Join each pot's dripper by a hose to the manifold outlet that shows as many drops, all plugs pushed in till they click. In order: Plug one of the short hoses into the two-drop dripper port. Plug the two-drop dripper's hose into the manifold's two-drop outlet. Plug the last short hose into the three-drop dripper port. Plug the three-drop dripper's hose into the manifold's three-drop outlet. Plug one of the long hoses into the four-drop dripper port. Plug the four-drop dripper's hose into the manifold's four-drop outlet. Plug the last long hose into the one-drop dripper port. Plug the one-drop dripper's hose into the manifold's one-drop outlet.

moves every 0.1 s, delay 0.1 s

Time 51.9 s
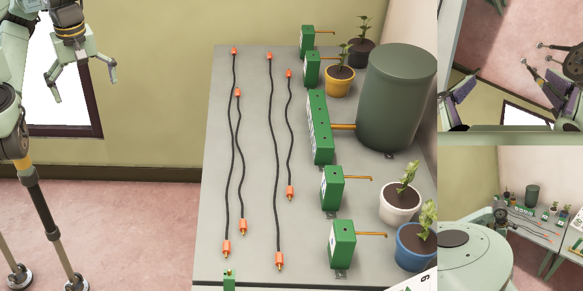C543 R422672476503600499410503457120e368655536

hold
B500502500
B501506500
B502511500
B502517500
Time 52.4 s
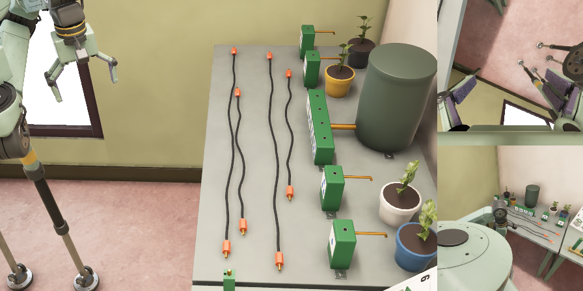C543 R423672479503600499410503457120e369655538

B503524500
B504529500
B504533500
B504537500
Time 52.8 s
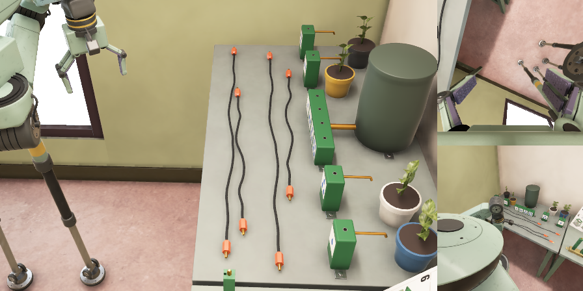C543 R428672488503600499410503457120e374655548

B505540501
B506543501
B506544500
B506544500
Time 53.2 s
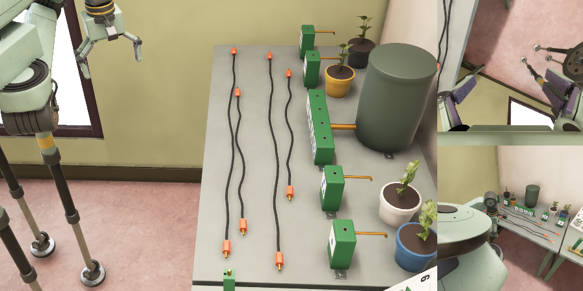C543 R436672504503600499410503457120e381655564

B506544500
B505543501
B505542500
B505539500
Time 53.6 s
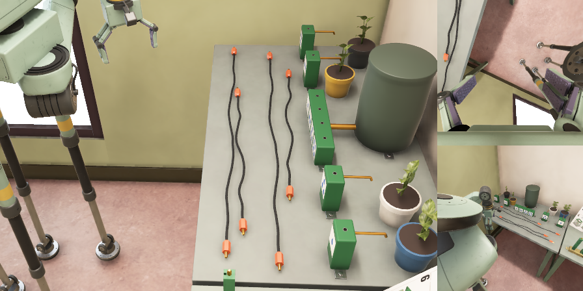C543 R443672520503600499410503457120e389655580

B505535500
B504530500
B503525500
B503521500
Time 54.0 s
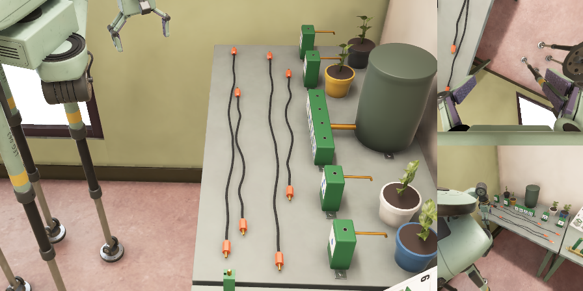C543 R449672532503600499410502457120e395655592

B502515501
B501509500
hold
hold
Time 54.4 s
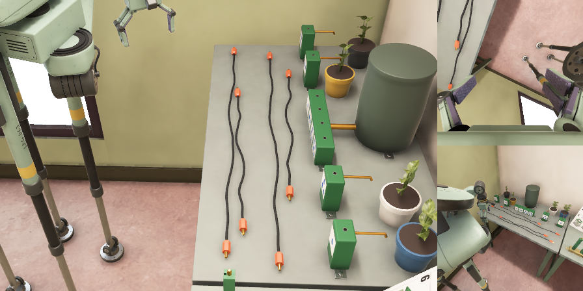C543 R451672536503600499410502457120e397655596

hold
hold
hold
R507502502500500500460e497495498
R515504505500500500460e498493497
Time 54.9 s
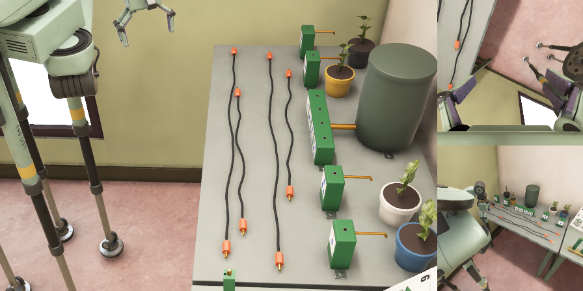C543 R451672536503600499410503457120e396655595

R527506510500502500460e500488495
R537509514501505500460e511492498
R547511517501508499460e520494499
R552513518501510499460e529498500
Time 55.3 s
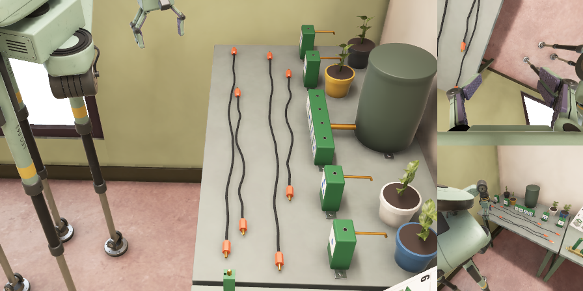C543 R466676541503600499407502463091e401651594

R555513519502511499460
R555513519502512499460
R555513519502511499460
R556513520502511499467
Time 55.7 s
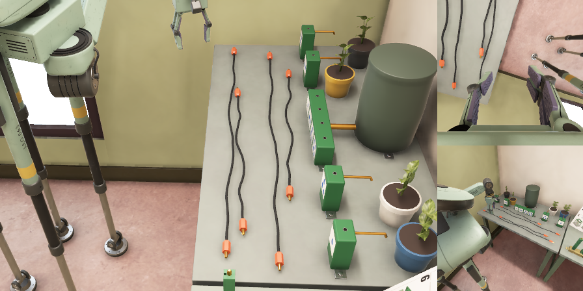C543 R486681548503600500403503476058e416653594

R555513519502510499500e536505495
R555513519502510499500e531493490
R555513520502510499500e532491487
R555514520502510500500
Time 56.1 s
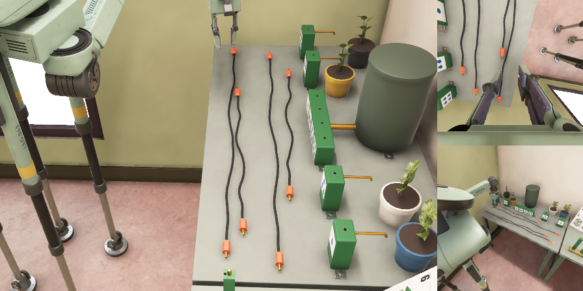C543 R508686556502600502401502490030e431652591

R554518519502510500500
R552522517502509500500
R548528516502509500500
R545534516502509500500
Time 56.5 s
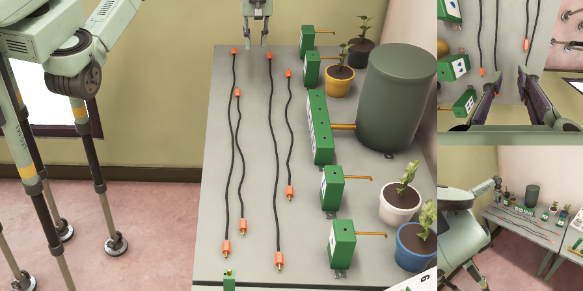C543 R530694563501600503400501503030e447657585

R538537513502508500500
R532535511502507500500
R523528507501505500500
R514519504
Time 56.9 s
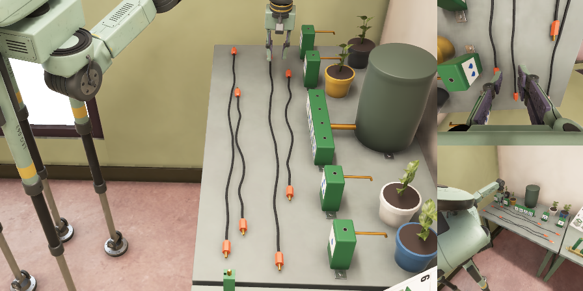C543 R545709569500600505401499514030e458664580

R507509502
hold
hold
hold
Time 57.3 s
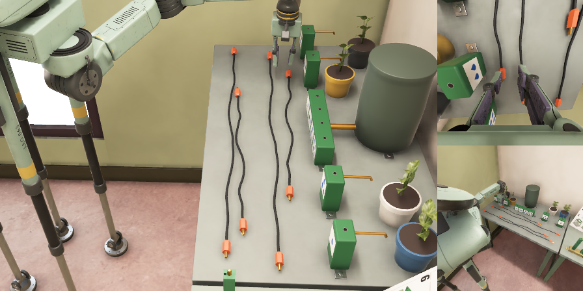C543 R547711569500600506401499515030e459665580

R506506502
R513512504
R515517504
R511517503
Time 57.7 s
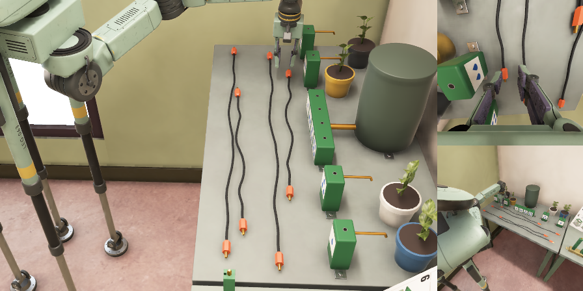C543 R551715570500600505401499515030e462668578

R506511502
hold
hold
hold
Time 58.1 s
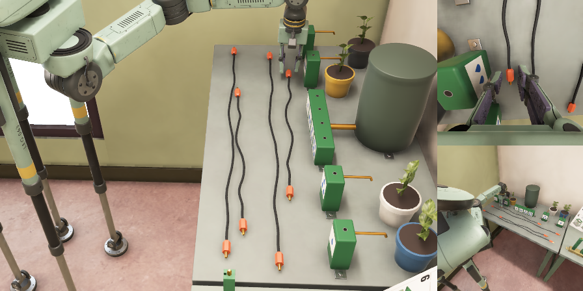C543 R552718571500600505401500515030e463669577

R500506500500499500500
R501512500500497500500
R501516501500496500500
R500515500500497500500
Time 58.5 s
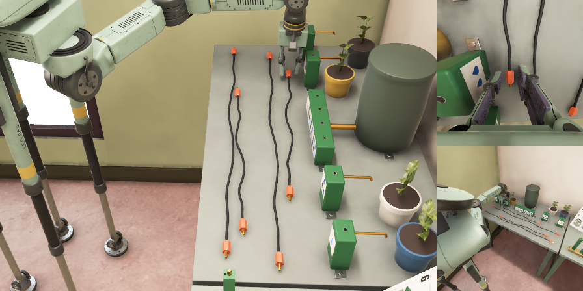C543 R553723571500600506401500511030e463671577

R500512500
R500509500
R500505500
hold
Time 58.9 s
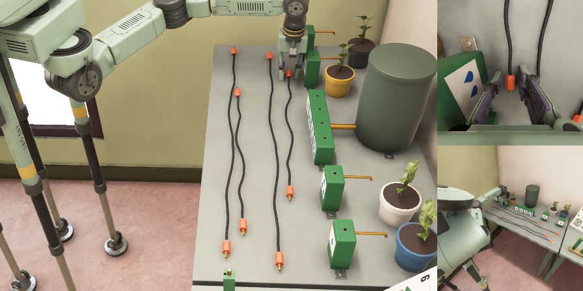C543 R553726571500600505401500510030e463673578

R500501500500500500470
hold
hold
hold
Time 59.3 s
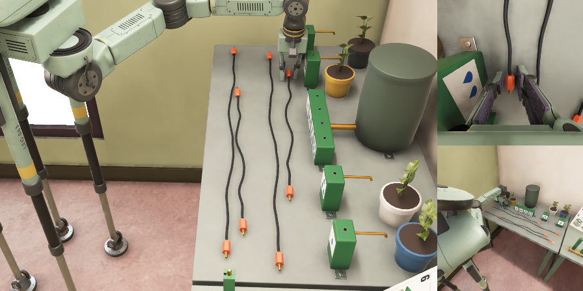C543 R553726571500600505401500510017e463673578

hold
hold
hold
hold
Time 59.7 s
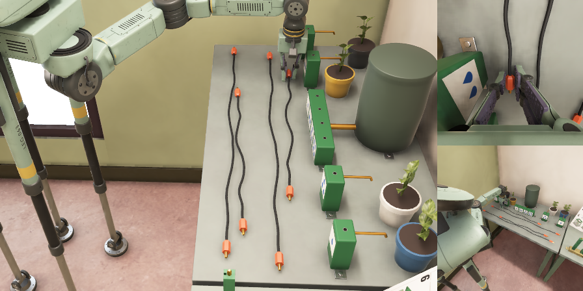C543 R553726571500600505401500510016e463673578

R500500500
R500493500498498499500
R499485500496497497500
R499480500492494494500
R500479500488491492500
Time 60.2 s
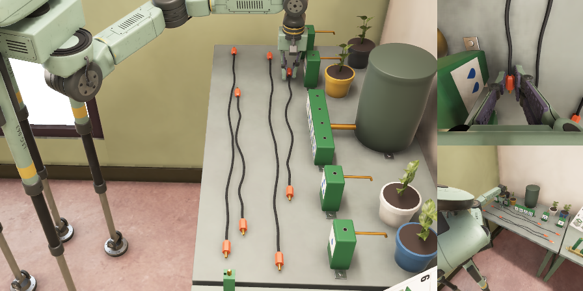C543 R552721571504600500400504506016e461672580

R501480500485489491500
R502480501485489490500
R502480501485490490500
R502480501485489490500
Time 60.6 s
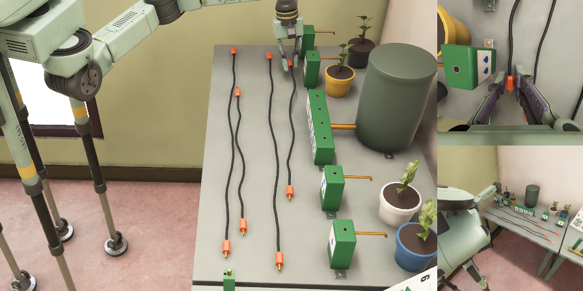C543 R553714571517597484402516490016e453674586

R501481500485489491500
R502481500485489491500
R502481500485490490500
R502481500485490490500
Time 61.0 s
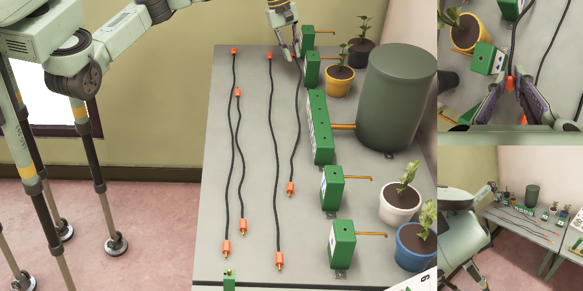C543 R554704571536587466408525469016e446678591

R502482500485489491500
R503482499485489491500
R503484499486489490500
R504483498485489490500
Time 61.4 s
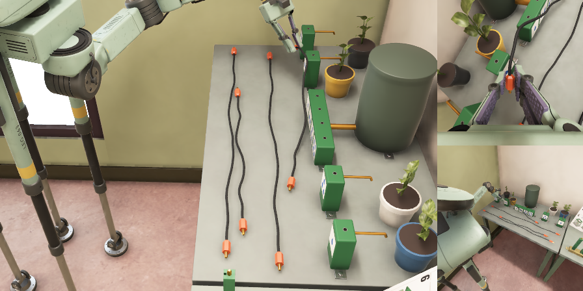C543 R555697571552573456418528450016e438684595

R504485497485489490500
R505487496485490490500
R506488497485489490500
R506489497486490491500
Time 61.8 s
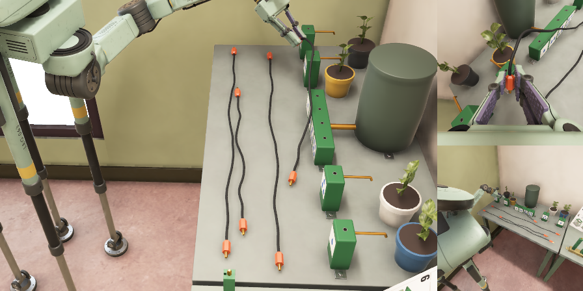C543 R557692570567557452430527434016e432693597

R506490496486489490500
R507491496485489490500
R507493496485489490500
R508495497485489490500
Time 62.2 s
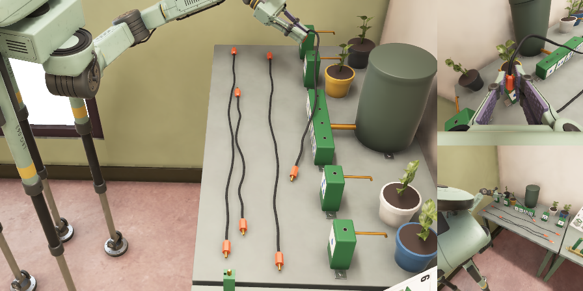C543 R559688568580537454444520419016e427703597

R508498497486489490500
R510500497485489490500
R510504498485489490500
R509507499486490491500
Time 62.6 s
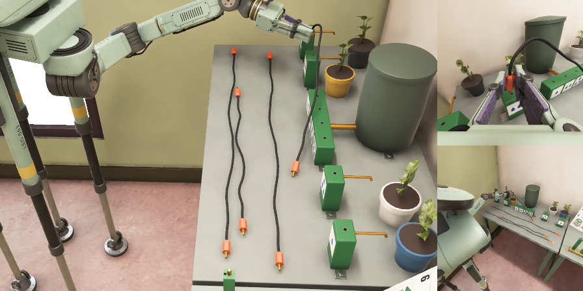C543 R563687567591517462460508409016e424713595

R507511498491493493500
R505513498495496497500
R503509499
R501504499
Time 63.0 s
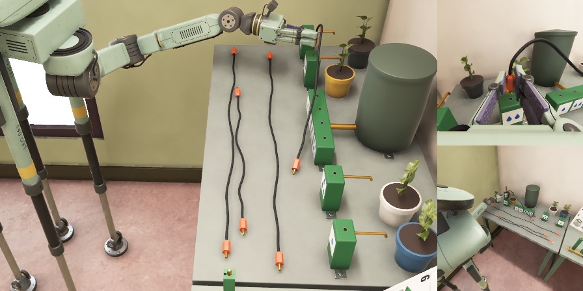C543 R566692566595505469469500405016e423719593

hold
hold
hold
R500504500
